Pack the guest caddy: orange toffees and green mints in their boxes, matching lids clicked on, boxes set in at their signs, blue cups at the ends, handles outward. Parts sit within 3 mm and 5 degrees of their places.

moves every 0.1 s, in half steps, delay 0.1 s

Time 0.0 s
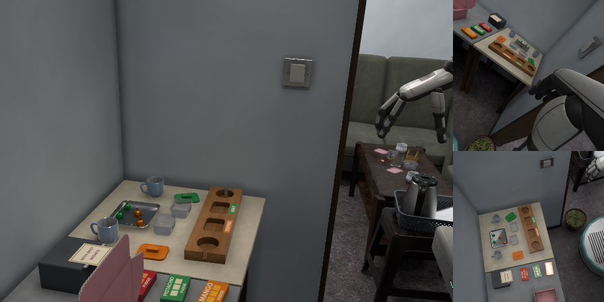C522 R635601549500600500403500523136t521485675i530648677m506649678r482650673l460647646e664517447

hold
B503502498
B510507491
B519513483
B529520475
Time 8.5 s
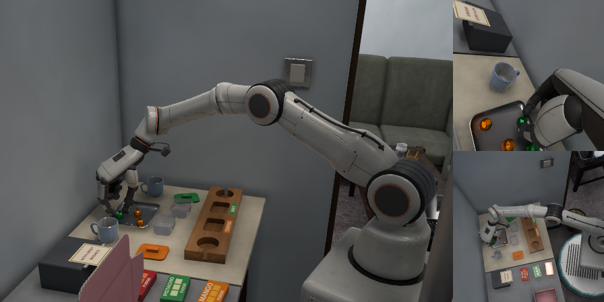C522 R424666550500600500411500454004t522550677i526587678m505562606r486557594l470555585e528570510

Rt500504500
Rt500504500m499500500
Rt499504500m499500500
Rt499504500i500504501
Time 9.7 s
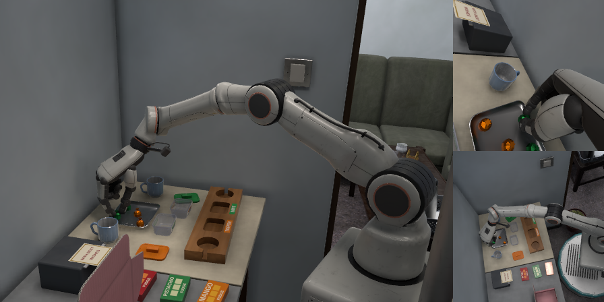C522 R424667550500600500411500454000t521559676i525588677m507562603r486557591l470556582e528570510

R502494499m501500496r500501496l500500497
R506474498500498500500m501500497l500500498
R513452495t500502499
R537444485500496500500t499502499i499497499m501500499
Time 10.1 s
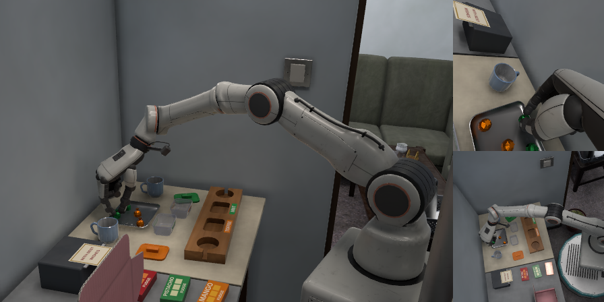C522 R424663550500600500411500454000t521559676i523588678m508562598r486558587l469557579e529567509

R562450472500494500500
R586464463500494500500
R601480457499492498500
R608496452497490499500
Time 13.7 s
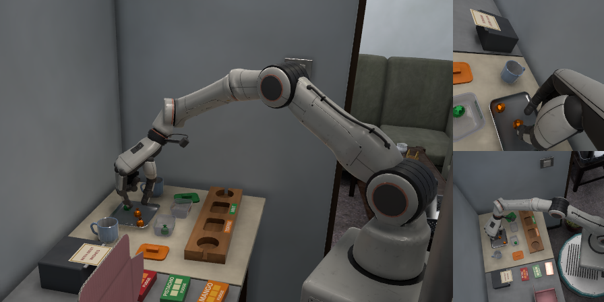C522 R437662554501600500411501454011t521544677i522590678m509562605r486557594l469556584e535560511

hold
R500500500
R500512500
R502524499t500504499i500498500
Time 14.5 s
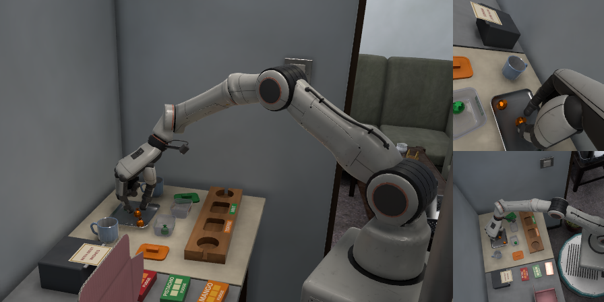C522 R437666554500600500411500454003t521549676i522586678m509562605r486557594l470555585e534562511

Rt500503500i501496500
Rt500503500i501496500
Rt500503500i500499500
Rt500501499i500498499
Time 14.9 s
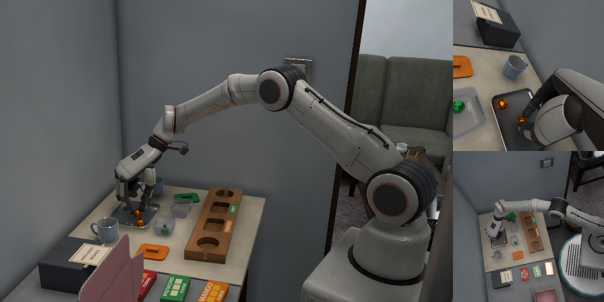C522 R436667554500600500411500454000t522551677i523583678m509562605r486557594l470555585e534562512

Rt500502499i500497499m500500496r500501497l500501497
Rt500503499i500496499r500500496l500500496
R502494499m500500495r500500496l500500496
R504476498m500500496r500501496l500501497
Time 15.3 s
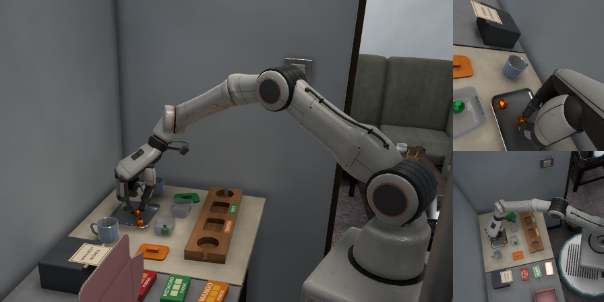C522 R436667554500600500411500454000t521551676i523582678m509562602r486557590l470556581e534562511

R509458501m500500496
R529446503498498501500r499501497l500501498
R552448505498496501500
R579460509500494500500
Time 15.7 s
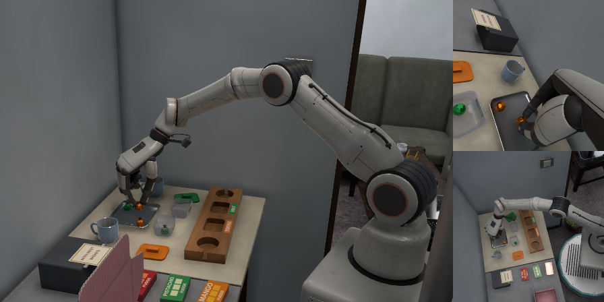C522 R441658555500600500412500453000t521552676i523582678m509562598r486558587l469557578e539554510

R599478509499494498500
R601494511497496499500
R595502511499496498500
R572512507499496498500
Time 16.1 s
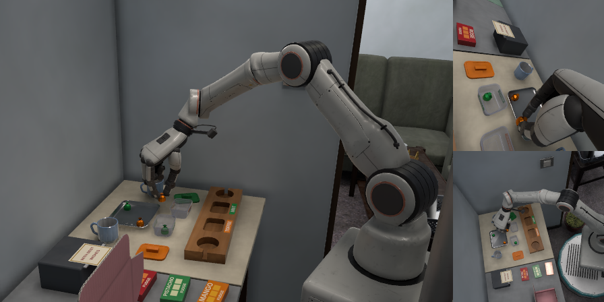C522 R461655557499600501413499450000t521552676i523582678m509562597r486558586l469557578e550544509

R544516502
R520512501498498496500
hold
hold
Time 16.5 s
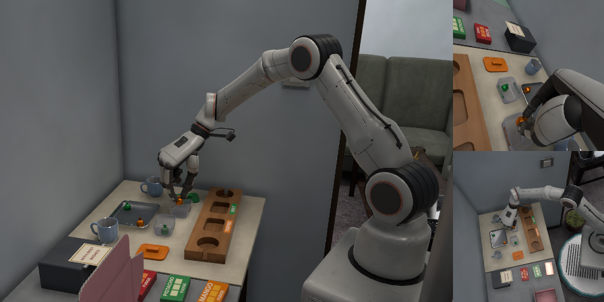C522 R469657558499600500414500449000t521552676i523582678m509562597r486558586l469557578e551543510

hold
hold
hold
R503514497
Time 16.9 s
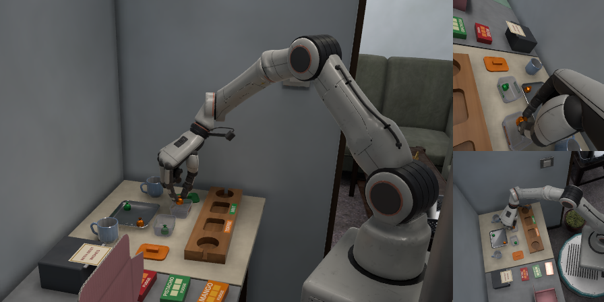C522 R469657558500600500414500449000t521552676i523582678m509562597r486558586l469557578e551543510

R505530496
R505538496
R502530499
R502520499
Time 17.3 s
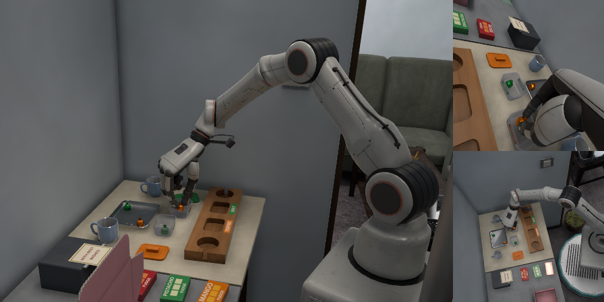C522 R469664557500600500414500449000t521552676i523582678m509562597r486558586l469557578e550546512

R502514499i500498499
R502506499t500501500i500499500
Rt500499500i500501500
Ri500501500
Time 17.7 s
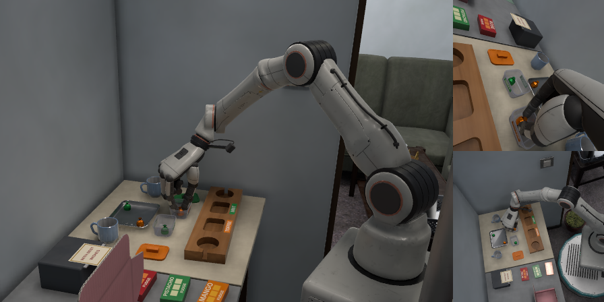C522 R469667558500600500414500448000t521551677i522582678m509562597r486558586l469557578e549547513

Rt500499500
hold
hold
hold
hold
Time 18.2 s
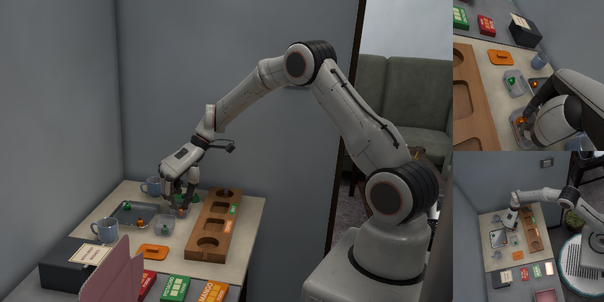C522 R469666557500600500414500448001t521550677i523583678m509562597r486558586l469557578e549547513

R501498497
hold
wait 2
R500480500
R494462500500502500500t500498500i499503500
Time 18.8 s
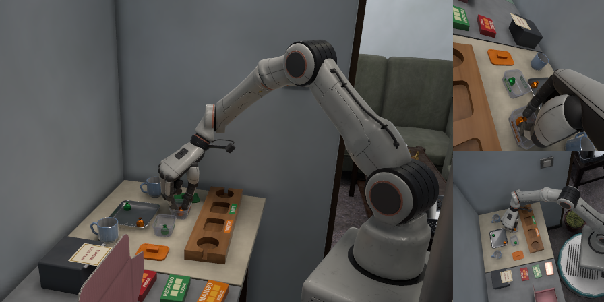C522 R469665557500600500414500448001t521550677i523583678m509562597r486558586l469557578e550546512

R476458503500504500500t500494500i499506500m500500502r500500502l500499502
R453470506500508500500t500494500i499506500m500499504r500500503l500500502
R425482511500512500500m500499505r500501504l500500502
R404492513500516500500m499499504r500500503l501500502
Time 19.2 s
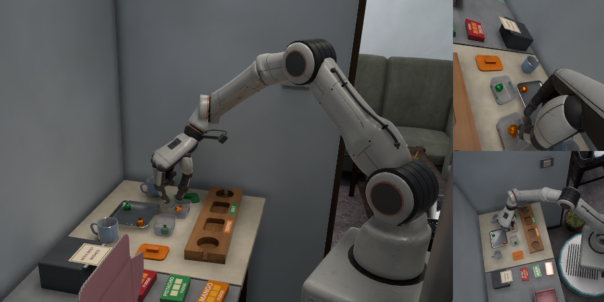C522 R459658559500600500411500454010t521544677i522588678m510562601r486558589l469557580e547548511

R396500514500518500500m499500503r500500503l501500502
R393500513503518501500i500501500m499501503r500500503l501500502
R399502513503516503500r500500502l500500502
R415504513502514504500m500500501r500499502
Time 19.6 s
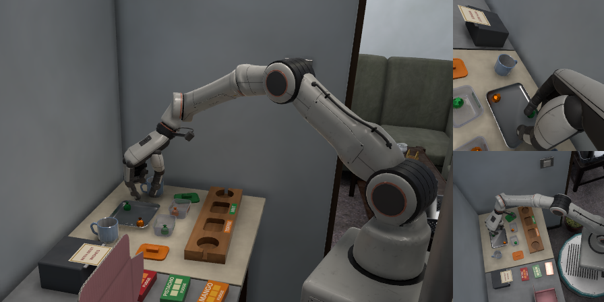C522 R434659563502600499406502467011t521544676i522590678m509562605r486558593l469557583e536561513

R439512510502510504500l501499501
R463516504l501499501
R486510502504502505500m499500500l501499501
R497502503
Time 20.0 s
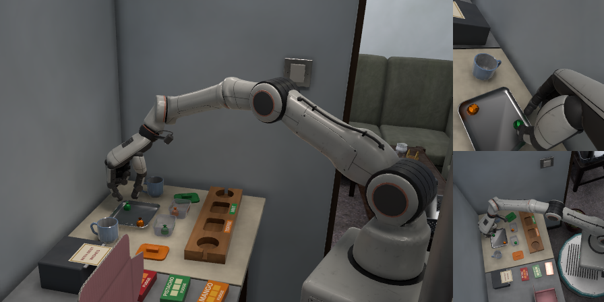C522 R427661564501600500405501470011t521544676i522590678m509562605r486557594l470556584e531570514

hold
Ri501500500
hold
Rm499500500
R504506498
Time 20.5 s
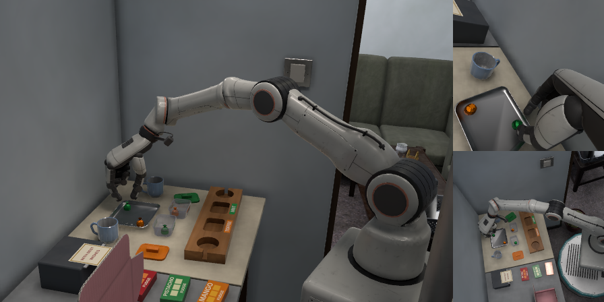C522 R427661564500600500405500470011t521544677i523589678m508562605r486557594l470555584e531569513

R504518500
R504526500t500505500i500497500
R503520501i501497500
R502510499i501497500m499500500
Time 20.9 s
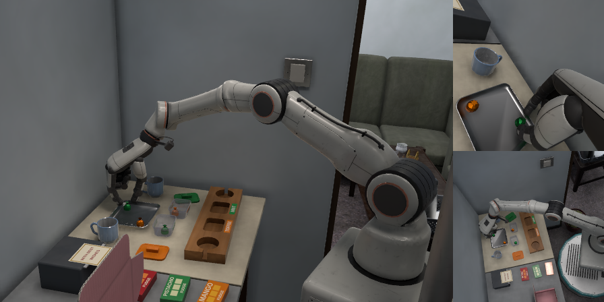C522 R427666564500600500405500470006t521547677i524587678m507562605r486557594l470555584e531571514

Rt500504500i501496500
Rt500504500
Rt500504500i500496500
Rt500504500i500496500
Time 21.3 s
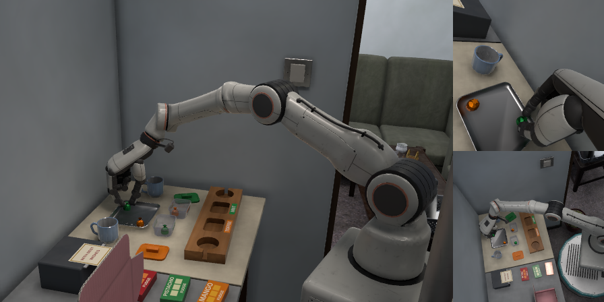C522 R427666564500600500405500470000t521552677i525583678m506562605r486557594l470555584e531571514

Rt500504500i500499500
Rt500502499i499498499m501500499r500500499l500500499
Rt500502499m501500496r500500496l500501497
Rt501504499i500495499m501500495l501500496
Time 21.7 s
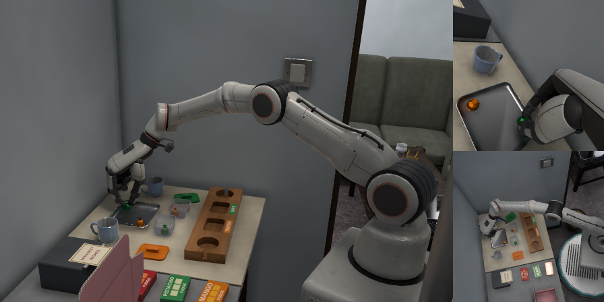C522 R427666564500600500405500470000t521553677i524582678m507562604r486557593l469556583e531571514

R504486498500504500500i500496499m501500495r500500496l501501496
R505464496500510500500m501500496r500501497
R513450488500520500500m501500497r500501497l500501498
R528454478500532500500
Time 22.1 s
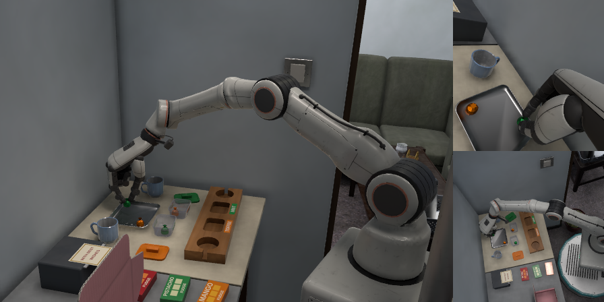C522 R428660563500600500402500478000t521553677i524582678m509562598r486557588l470557579e533564511

R540462471500538500500t500504499i499497499r500501498
R546470464502544499500
R554478457501552497500
R555488456499554498500
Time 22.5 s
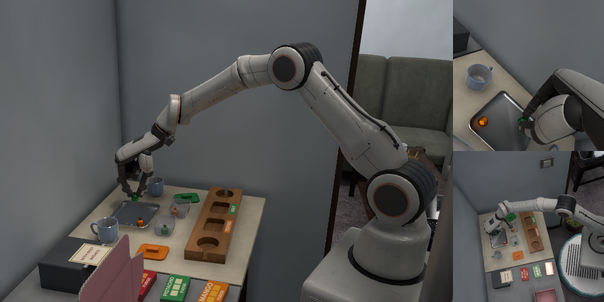C522 R438654556500600500401500512000t521553677i523582678m509562598r486558586l469557578e542543500

R549492461502548499500
R541498468501540497500
R534500471501532497500
R530500477501526497500
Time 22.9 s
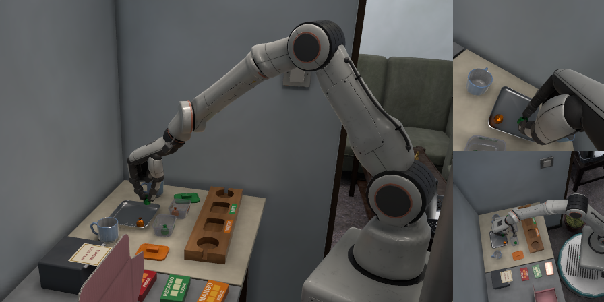C522 R448654548499600500411499545000t521553677i523582678m509562598r486558586l469557578e549532490

R524498479501522497500
R523500482499520498500
R521500483499520498500
R523500482501520497500
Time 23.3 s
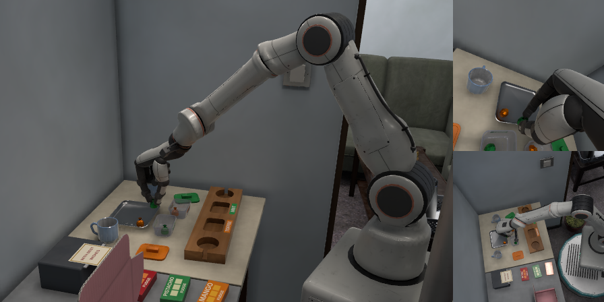C522 R452654544499600499418500558000t521553677i523582678m509562598r486558586l469557578e552529486

R525502481501520497500
R526502479499520498500
R528506478499520498500
R528510478501520497500
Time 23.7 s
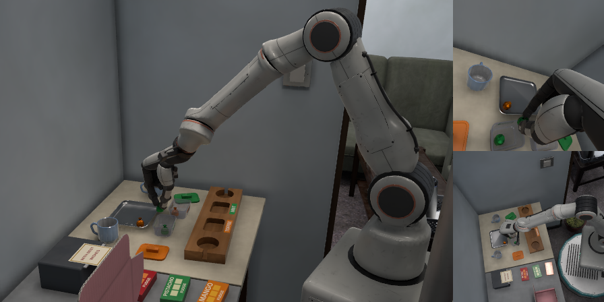C522 R457655540500600500428500569000t521553677i523582678m509562598r486558586l469557578e554526482

R523512482502516499500
R513508490500508500500
hold
hold
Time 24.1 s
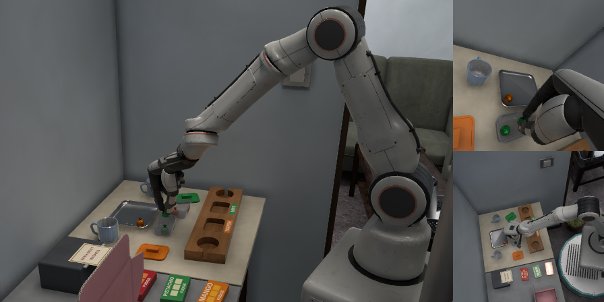C522 R460657538500600500433500574000t521553677i523582678m509562598r486558586l469557578e554525480

hold
hold
R502514499
R503530501500502500500
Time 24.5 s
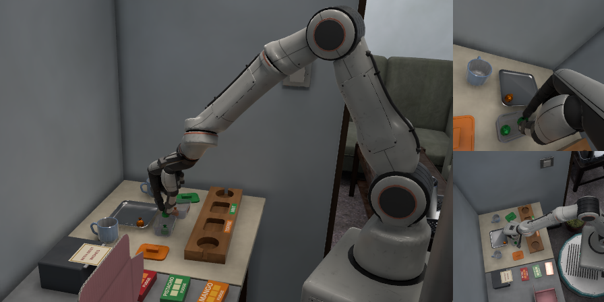C522 R460659538500600500433500574000t521553677i523582678m509562598r486558586l469557578e554526480

R503538501
R502530499
R502522499
R502512499t500503499m500500499
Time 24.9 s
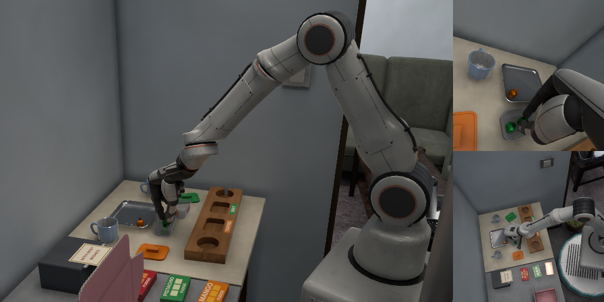C522 R460665538500600500434500575000t521553677i523582678m509562598r486558586l469557578e550529482

R502506499t500501500i500499500
Rt500499500i500501500m500500501
Rt500499500i500501500m500500501
Rt501498500i500502500
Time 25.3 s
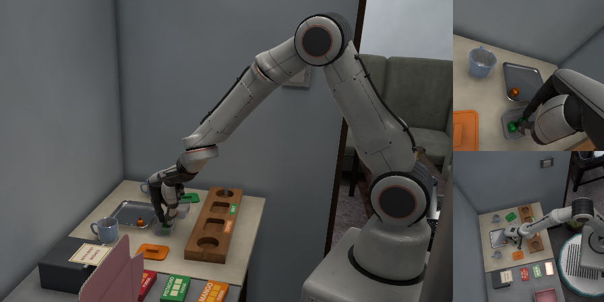C522 R460666538500600500434500575000t520552677i523583678m509562598r486558586l469557578e549529483

Rt500498500
R503498501t500498500i499502500
Ri499502500
Ri499503500
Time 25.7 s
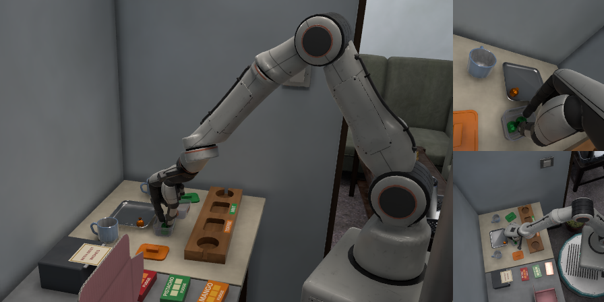C522 R460666538500600500434500575001t521551677i522583678m509562598r486558586l469557578e549529483

hold
hold
hold
hold
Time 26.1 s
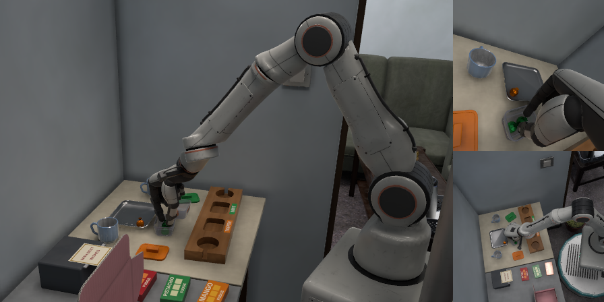C522 R460666538500600500434500575002t520550677i522585678m509562598r486558586l469557578e549529483

R498478501500508500500
R490460502500520500500t500496500i499505500
R468458507500540500500t501493500i500505500m499500503r500500503l500500502
R448472510502560499500i500503500r500498504l501498504
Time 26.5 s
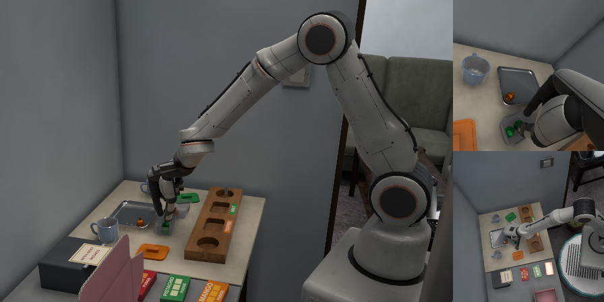C522 R457660539499600500447500585008t521547677i522588678m509562599r486558587l469557579e549529480

R435488509501572497500m499500503r500499506l501498504
R432498508501574497500m499500503r500500503l501499503
R445512507502562499500m499500503r500500503l500500502
R463518504502542499500i501500500m499500503l500500502
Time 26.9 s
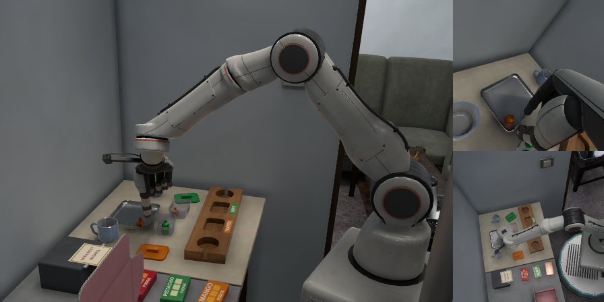C522 R443660541500600499495501600011t521543677i522590678m508562603r486557592l470555583e533541480

R482512503502522499500
R494502500
Rm499500501
Ri501500500
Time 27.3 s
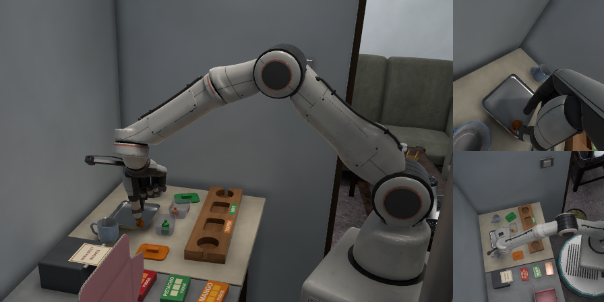C522 R441661541500600500505500600011t521543677i524590678m507562605r486557594l470555585e528546480

hold
Ri501500500
R503498503i501500500m499500500
hold
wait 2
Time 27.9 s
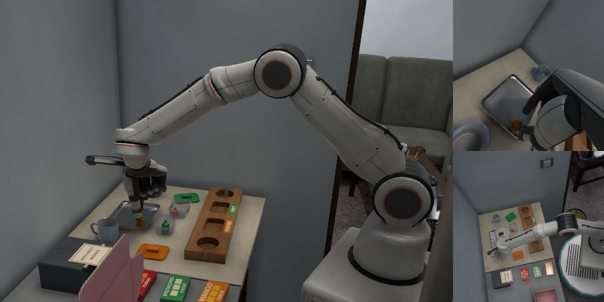C522 R441661541500600500505500600011t521543677i526589678m506562606r486557594l470555585e529546480

R504512498
R507524495t500504500i499500500
R507524495t500506500i500498500m499500500
R504514498
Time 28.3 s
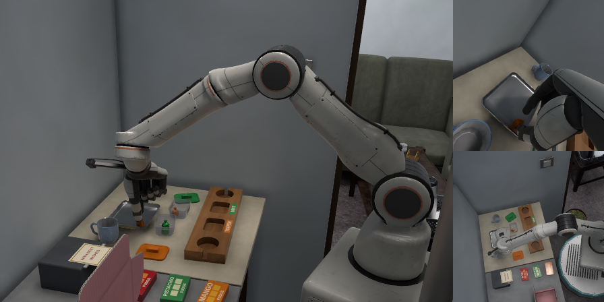C522 R441665541501600500505500600009t521545677i526589678m506562606r486557594l470555585e528547480

Rt500505500i500498500
Rt500505500i500497500m499500500
Rt500505500i501497500
R503498501t500505500i501497500
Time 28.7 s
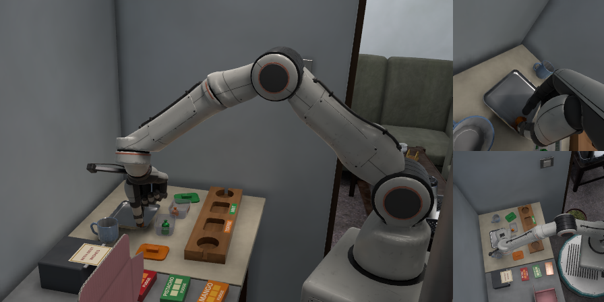C522 R441666541500600500505500600001t522552677i526587678m505562605r486557594l470555585e527547480

Rt500505500i501497500m499500500
Rt500505500i501497500
Rt500501499i499500499
Rt500503498i498497498m502500497r500501497l500501498
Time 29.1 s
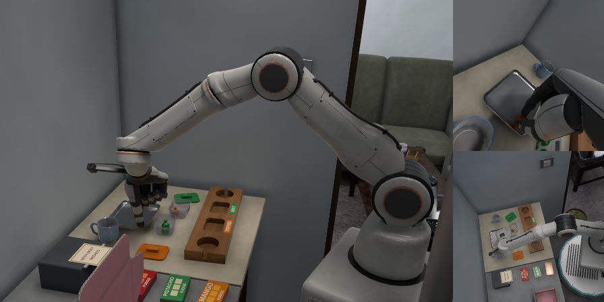C522 R441666541500600500505500600000t521556677i528585679m504562605r486557594l470555585e527547480

R502494499m502500496r500500496l501501496
R505474502500508500500t501504499i498497500m502499495r500500496
R509454507500518500500i498497500m502500496r500501496l501501496
R527444524500538500500m502500496l500501497
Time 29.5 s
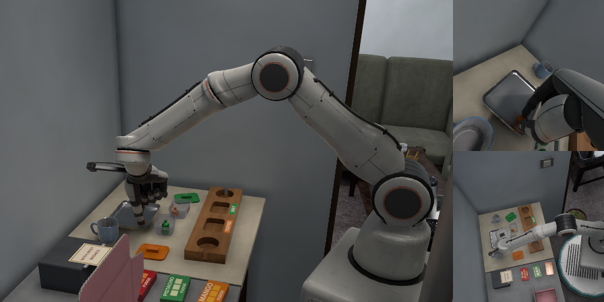C522 R442663541500600500509500600000t521556676i525585678m506561601r486557590l470556581e528546480

R552450542500556500500m501501497r499501497
R568466556500568500500t500504499i499497499
R577484562499576498500i500497499m499500499
R581498566499578498500i500497499m501500500
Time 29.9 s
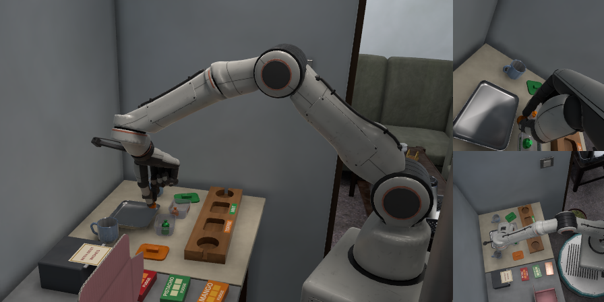C522 R455654552499600500556500583000t521556677i524584678m508562597r486558586l470557578e528548486

R578506563499572498500
R563512550499554498500
R541518531498532496500
R524512516500516496500
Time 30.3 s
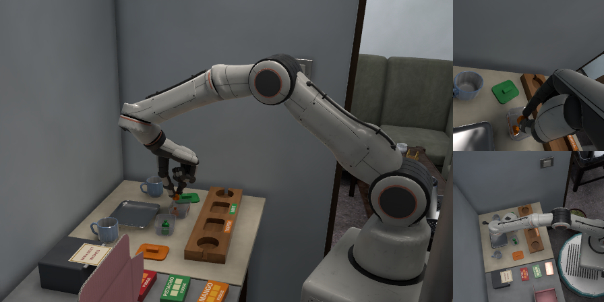C522 R467655562499600500583501556000t521556677i524585678m509562597r486558586l470557578e527555495

Rt499503499i499496499
hold
hold
R500516500
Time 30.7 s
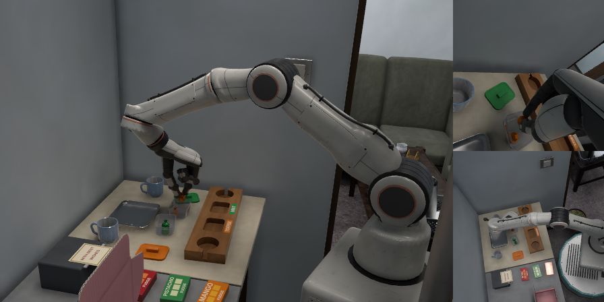C522 R469657563500600500585500552000t519556676i523584678m509562597r486558586l470557578e527556495

R500530500
R502536499
R502530499
R502522499
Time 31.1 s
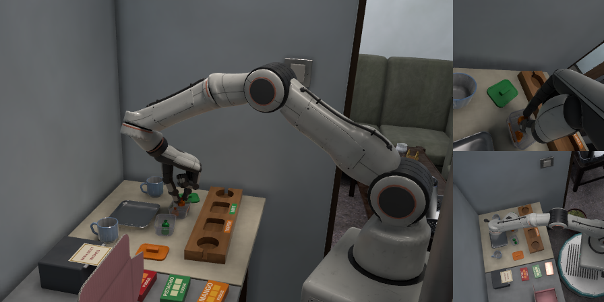C522 R469663563501600500585499552000t519556676i522584678m509562597r486558586l470557578e525559496

R502514499501500502500i500498499
Rt500501500i500499500
Rt500499500i500501500
R503498501t500498500i500501500
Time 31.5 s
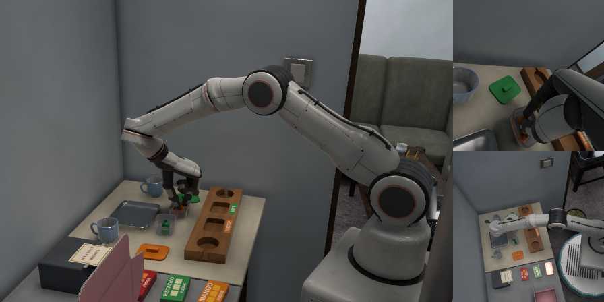C522 R469666563500600500585500552000t519555677i522585678m509562597r486558586l470557578e525560496

Rt500498500i500502500
hold
hold
hold
